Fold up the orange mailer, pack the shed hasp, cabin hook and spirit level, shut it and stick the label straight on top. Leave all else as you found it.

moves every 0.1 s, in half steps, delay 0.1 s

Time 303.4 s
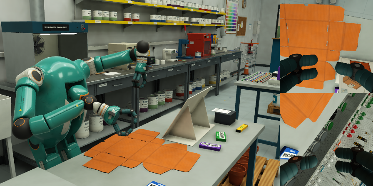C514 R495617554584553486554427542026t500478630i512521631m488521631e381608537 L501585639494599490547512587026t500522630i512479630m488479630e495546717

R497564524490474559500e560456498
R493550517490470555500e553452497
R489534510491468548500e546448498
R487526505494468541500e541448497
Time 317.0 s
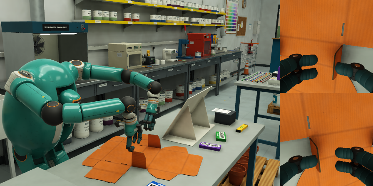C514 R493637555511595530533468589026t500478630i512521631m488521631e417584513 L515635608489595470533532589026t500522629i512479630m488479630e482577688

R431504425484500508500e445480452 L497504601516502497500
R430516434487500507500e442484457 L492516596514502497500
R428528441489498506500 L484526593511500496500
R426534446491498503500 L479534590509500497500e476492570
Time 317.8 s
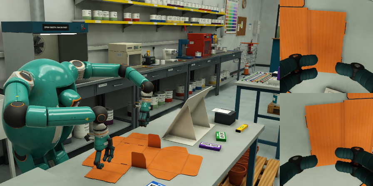C514 R461647528505599514534486593026t500478630i512521631m488521631e390580495 L508645650495599487535514593026t500522629i512479630m488479630e474573718

R487508492498500501500
L502502499
hold
hold
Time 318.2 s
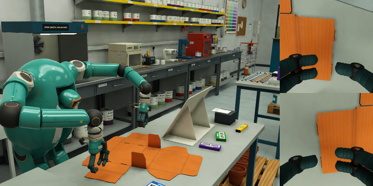C514 R458649526505599512534487593026t500478630i512521631m488521631e385580493 L507647654495599488535513593026t500522629i512479630m488479630e471573723

hold
R498522501 L499520498
R499544503 L497542499
R499552503 L497552499502500499500
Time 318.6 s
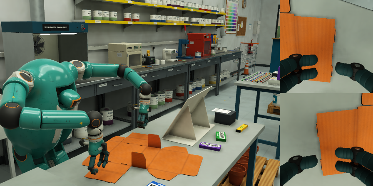C514 R457652526504599512534487593026t500478630i512521631m488521631e385581493 L507650653495599488535513593026t500522629i512479630m488479630e471574722

R499546503 L497546499
R498536501 L498534501
R500522500 L498524501
R500510500 L500512500
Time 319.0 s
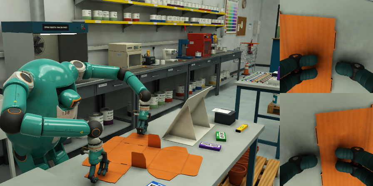C514 R457661526504599512534487593026t500478630i512521631m488521631e386586494 L506659653495599489535512593026t500522629i512479630m488479630e472579721

hold
Lt500500501
Rt500499500
Lt500501501
R502502506t500499501 L497500492
R505502513 L495500487t500501501
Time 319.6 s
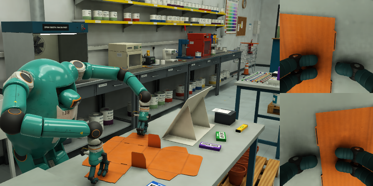C514 R457662526505599512534487593025t500478629i512521631m488521631e386587494 L506660653496599489535512593025t500522629i512479630m488479630e472579721

R506502517 L495500485
R505502515 L495502485
R504502511 L496502489t500500501
hold
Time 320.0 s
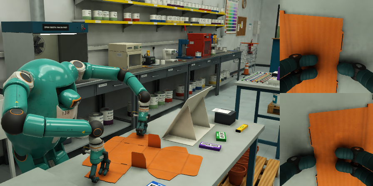C514 R458662529504599511534488593028t500475630i512521631m488521631e387587495 L505660651496599489534512593029t500525630i512479630m488479630e472580719

Lt500497500
Rt500504500 Lt500496499
R503502508 Lt500495499
R504500511504500499500t500505500 L497500492496500501500
R505496513506500498500 L496496489494500502500t500494499e502494499
R505494513509500497500t500507499 L496494489492500503500t500493499
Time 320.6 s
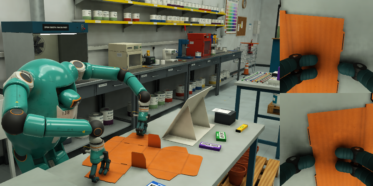C514 R458661529504599512535487593030t500474631i512521631m488521631e387587495 L505659651496599488534512593029t500526631i512479630m488479630e472580719

R504492511511500496500 L497490491491500503500t500492498
R503488509511500494500t500509497 L497488491489502504500t500490497
R503484509511498494500t500511496 L497486491489500504500t500489496
R504484511511498496500t500512495 L497484491489500504500t500488495
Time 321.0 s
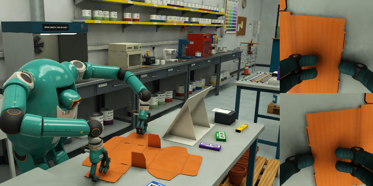C514 R458659529507598518534481592031t500473632i512521631m488521631e385587494 L505657650493598483534518592030t500527632i512479630m488479630e472578721

R505484513511500496500t500513495 L496484489489500504500
R507482513511500494500t500513494 L497482486489502504500t500487494
R505478515511500496500t500514493 L495480485489502504500t500486493
R507476519513498495500t500514493e497488497 L494478483487500505500
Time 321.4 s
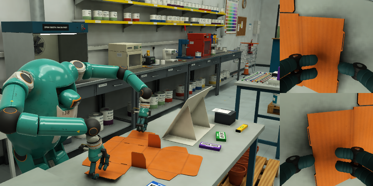C514 R458656529509597524534474591030t500474631i512521631m488521631e383585493 L505654650491597477533525591029t500526631i512479630m488479630e470577723

R508472523515498495500t500514494 L492474477485500505500t500487494
R511468530517500494500t500513495 L490470472485502505500t500488495
R513466536517500494500 L488468466485502505500t500490497
R516472539513500495500 L487472462487500507500
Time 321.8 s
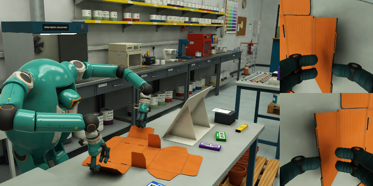C514 R459648533512594533533465588019t500485624i512521631m488521631e381582492 L504647647489594468533534588019t500515624i512479630m488479630e469576725

R515476537509500495500t500501502 L487474464489500506500t500499502
R511484524505500496500t500497504 L492484477t500502504
Rt500495505 Lt500505504
R501498502502500499500t500494505 Lt500506504
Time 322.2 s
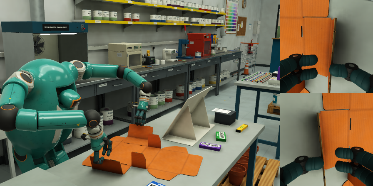C514 R462644538514591538532459586017t500487625i512521631m488521631e382583492 L502642642486592462532540586017t500514626i512479630m488479630e470575725

Rt500493505 Lt500506504
R501504502t500493504 Lt500506504
Rt500493504 Lt500506504
Rt500494504 Lt500505504
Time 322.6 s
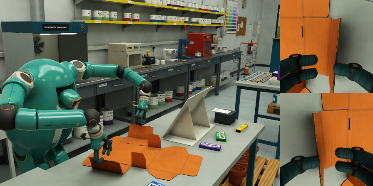C514 R462643538514591539532459585023t500481628i512521631m488521631e382582492 L502641642486592462532540586023t500519628i512479630m488479630e470575725

Rt500494504 Lt500505504
Rt500495504
hold
Rt500496504
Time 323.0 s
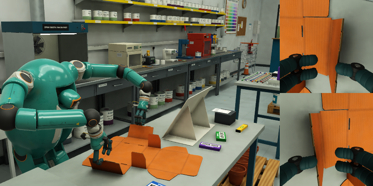C514 R462643538514591538532459586026t500478629i512521631m488521631e382582492 L502641642486592462532540586026t500522629i512479630m488479630e470575725

hold
R497512492500500500500t500497504 L503512508500500500500t500512503i500491500m500491500
R491522474496500501500 L510522528504500499500t500521508i500483509m500483509
R484518466493502505500t500498504 L513516538509502497500t500530514i500480515m500480515
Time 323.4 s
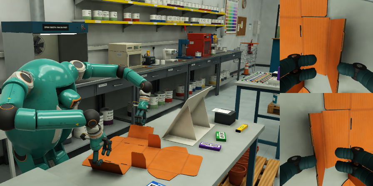C514 R461644536514592538532460586028t500476630i512521631m488521631e382582492 L503642643487592463532539586036t500529631i512475631m488475631e469575725

R479494469489508504500t500502499 L513490531516506492500t500525512i500478513m500478513
R473474497485516505500t500503497 L503468509521512488500t500523507i500474507m500474507
R473468531486526507500 L494460483528516488500t500513503i500481503m500481503
R476472553488532508500 L487458462529520487500t500506501i500487501m500487501e534470446
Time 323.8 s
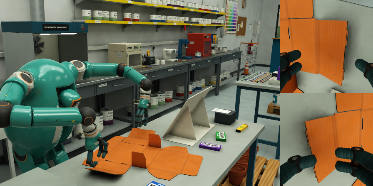C514 R456643533513595528541469586027t500477630i512521631m488521631e378579491 L504640648491597477539525588098t500561645i512445646m488445646e470572725

R480480558490534508500 L486460454527522486500
R483488559494536506500 L483466451521528488500
R486494556496536506500 L481474447516532490500
R488504555498536505500 L480486443511534494500
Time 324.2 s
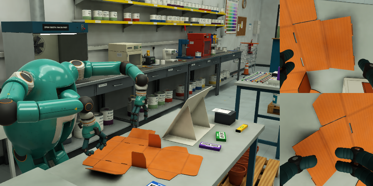C514 R452638546515597517563477574026t500477630i512521631m488521631e381577491 L501631638498600496557505582110t500564646i512437647m488437647e477567713

R490510555499536504500 L482496445506536498500
R492512556499538504500 L482500445502538499500
R492514556499538503500 L482502445500538500500
R492516554501536502500 L482504445500538500500
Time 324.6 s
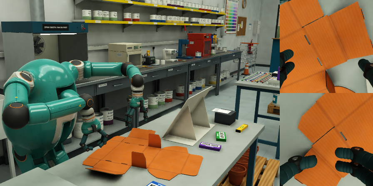C514 R449640558516598511582481554026t500477630i512521631m488521631e389581494 L497630626500600500578500563110t500564646i512437647m488437647e481568700

R493516551501536502500 L481504445500536500500
R493514551501538504500e544524529 L481504445500536500500e506500451
R493514553499538504500 L482504445500538500500e503498450
R493514553499536503500 L483504447498538501500
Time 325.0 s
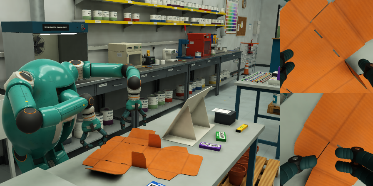C514 R448643569516598507594483529026t500477630i512521631m488521631e398587500 L493631614500600501592500538110t500564646i512437647m488437647e483569689

R492516554501536502500 L481504447498536501500
R492516554501538502500 L481504445500538500500
R493516553499536503500 L482502445500538500500
R493514553499536503500 L483508447500536500500
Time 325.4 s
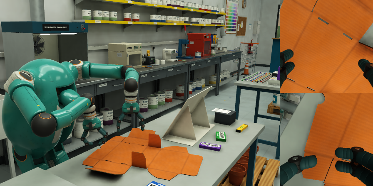C514 R446646581516599502599484502026t500477630i512521631m488521631e408595509 L489631602500600500600500510110t500564646i512437647m488437647e483570677

R493514553499538503500 L483512447500538500500
R493514553501536504500e538522552 L481524447500536500500
R493514553501536502500e543498549 L481542447498536501500
R493512541501528502500e536488536 L483562453498532501500
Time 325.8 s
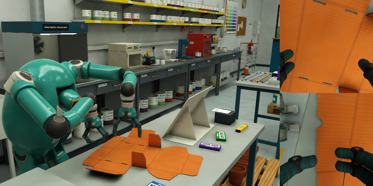C514 R444649593513599497596487475026t500477630i512521631m488521631e417601521 L485636590500600501598500482110t500564646i512437647m488437647e481572665

R498504520501514502500e516492516 L487574464499524498500
L490574478500516500500
L496560489
L499540496497502499500
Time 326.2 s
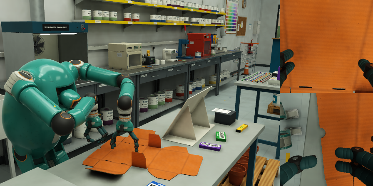C514 R444650597512599496593487465026t500477630i512521631m488521631e422600526 L482652582500600501594501465110t500564646i512437647m488437647e477582656

L500516500
L501504502500500500500
hold
L498500501
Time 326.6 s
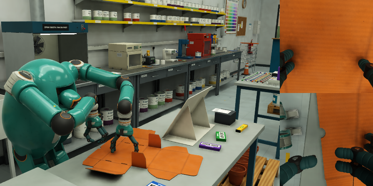C514 R444650597512599496593487465026t500477630i512521631m488521631e422600526 L483655583500600500594500465110t500564646i512437647m488437647e477583656

hold
L500500500
L500506500
L500512500
L500514500
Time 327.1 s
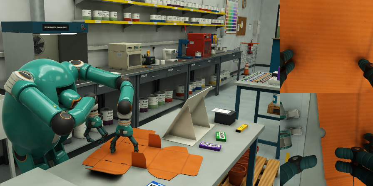C514 R444650597512599496593487465026t500477630i512521631m488521631e422600525 L482655583500600500594500465110t500564646i512437647m488437647e477583656

L500514500
L500520500i500501500m500501500
L498526501
L498526501t500501500
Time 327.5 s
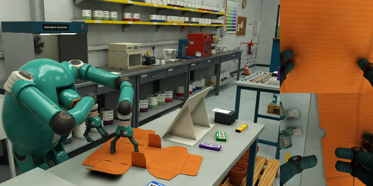C514 R443650597512599496593487465026t500477630i512521631m488521631e421600525 L483656582500600500594500465111t500563645i512436646m488436646e477584655

Lm500502501
Li500502501
Lm500503501
R503502497 Li500503501
R505518496 L498530501
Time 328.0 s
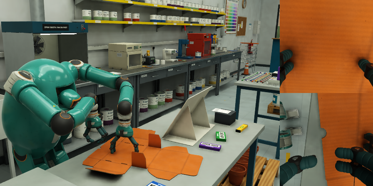C514 R443651597512599496593487465026t500477630i512521631m488521631e421600525 L482656582500600500594500465111t500564645i512436646m488436646e477584656

R507534495 L498532501
R508542497 Lt500501501m500504502
R508540497 Li500504502
R506532498
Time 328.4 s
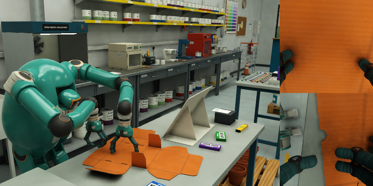C514 R444657597512599496593487465026t500477630i512521631m488521631e420603525 L482656582500600500594500465111t500564645i512436646m488436646e477584655

R505520496
R503510497
R503506497499500498500 Li500504501m500504501
Li500504501
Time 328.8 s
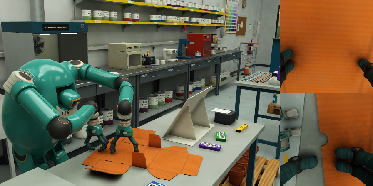C514 R444661597512599496593488466025t500478628i512521631m488521631e419605526 L482656583500600500594500465111t500564646i512436647m488436647e477584655

R505506496t500499502 Lm500504501
Rt500499503 Li500504501
R511504494
R516502492 Lm500504502
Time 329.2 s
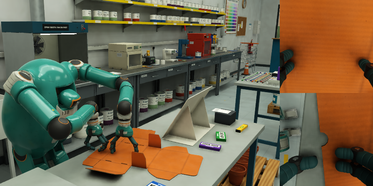C514 R445661597512599496593487466025t500479628i512521631m488521631e419605526 L482656583500600500594500465111t500565646i512437646m488437646e477584655

R520502491t500498503
R519502489
R514502491 Lm500505502
Rt500500502
